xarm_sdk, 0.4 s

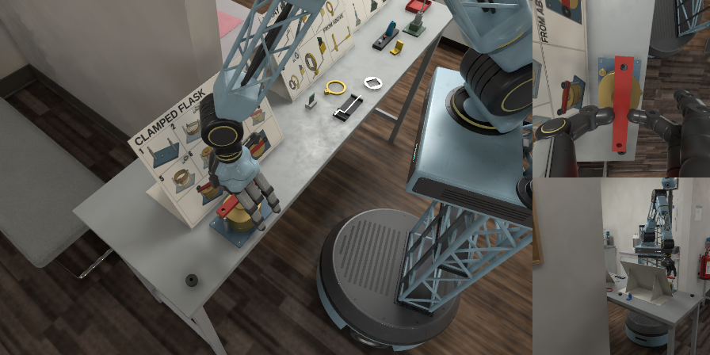R 543 317 122, -7 -2 -100, -95 29 6, 17, tips 0 -22 156, 30 95 177, 0 19 159, -30 95 176. Base. Camera 303 749 924, 20 -53 -83, -93 -36 0
arm.set_servo_cartesian([542.6, 316.8, 121.8, 176.7, -2.1, -106.9])
arm.set_gripper_position(96)
arm.move_thumb(0.0, -21.7, 156.3)
arm.move_index(30.3, 94.8, 176.5)
arm.move_middle(0.0, 18.8, 159.5)
arm.move_ring(-30.3, 94.6, 176.4)
base.move(0.0, 0.0, 0.0)

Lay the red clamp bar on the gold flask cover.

arm.set_servo_cartesian([542.2, 316.0, 116.9, 176.6, -2.4, -106.9])
arm.set_gripper_position(15)
arm.move_thumb(0.0, -8.5, 149.7)
arm.move_index(30.3, 95.4, 175.9)
arm.move_middle(0.0, -4.3, 145.9)
arm.move_ring(-30.3, 94.4, 176.5)
base.move(-0.1, 0.0, 0.0)
